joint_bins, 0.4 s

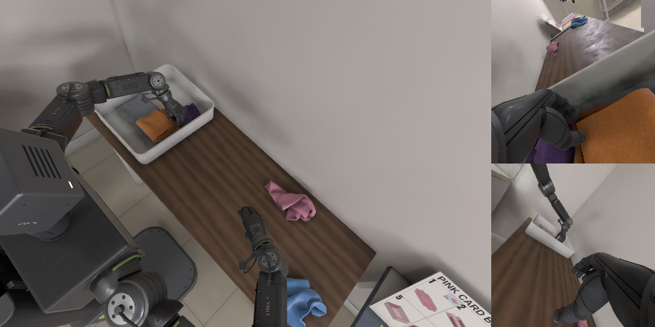R joints 113 89 -134 123 -44 29 111, 404 -233 990, 16 34 -93, 40 84 37, 64, tips 13 1 104, 17 78 105, 4 78 105, -10 78 102, -23 78 90. L joints 57 52 -69 62 109 -69 -73, 532 334 855, -12 4 -99, -30 95 7, 21, tips 13 -23 105, 18 -56 105, 3 -57 105, -10 -57 102, -23 -58 92. Torso joints 758. Base. Camera 188 -304 1828, 40 24 -89, 70 -70 13

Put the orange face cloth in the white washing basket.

128 128 128 128 128 128 128 204 128 128 128 128 128 128 128 128 128 128 128 128 128 128 128 129 131 128 134 127 127 132 77 128 129 128 128 126 128 128 127 128 128 126 128 128 126 128 128 128 128 128
